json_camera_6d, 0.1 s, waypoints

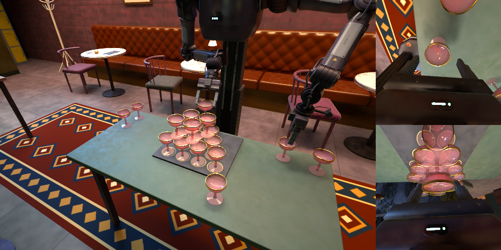R 89 -108 968, -22 97 -9, 93 18 -32, 79. L 472 48 878, -7 81 58, -46 49 -74, 97. Base. Camera 1399, -2 -85 -53
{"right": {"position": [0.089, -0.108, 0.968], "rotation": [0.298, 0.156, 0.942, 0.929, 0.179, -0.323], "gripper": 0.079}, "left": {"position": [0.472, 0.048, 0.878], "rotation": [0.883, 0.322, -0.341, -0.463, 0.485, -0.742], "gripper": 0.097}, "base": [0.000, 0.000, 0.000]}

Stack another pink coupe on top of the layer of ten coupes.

{"right": {"position": [0.095, -0.105, 0.966], "rotation": [0.285, 0.161, 0.945, 0.935, 0.173, -0.311], "gripper": 0.071}, "left": {"position": [0.472, 0.054, 0.883], "rotation": [0.883, 0.318, -0.345, -0.464, 0.484, -0.742], "gripper": 0.097}, "base": [0.000, 0.001, -0.001]}
